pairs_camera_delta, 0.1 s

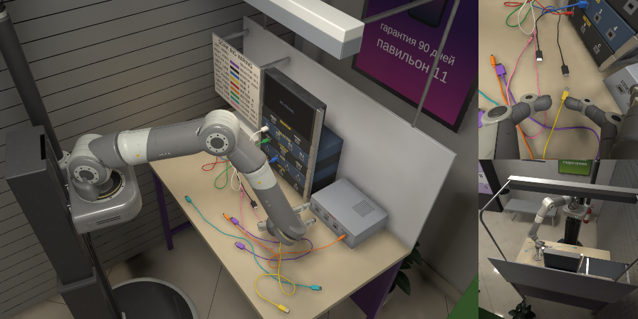R 145 228 1602, -4 5 100, 97 -23 5, 20, tips 0 -23 158, 30 125 157, 0 21 160, -30 125 157. Camera 1338, 0 -73 -69

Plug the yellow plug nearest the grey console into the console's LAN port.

position x=+5 y=+1 z=+6 rotation rx=+0.8 ry=+5.9 rz=+5.6 grip=-1 thumb thumb_x=+0 thumb_y=+0 thumb_z=+1 index index_x=+0 index_y=+0 index_z=+0 middle middle_x=+0 middle_y=+0 middle_z=+0 ring ring_x=+0 ring_y=+0 ring_z=+0
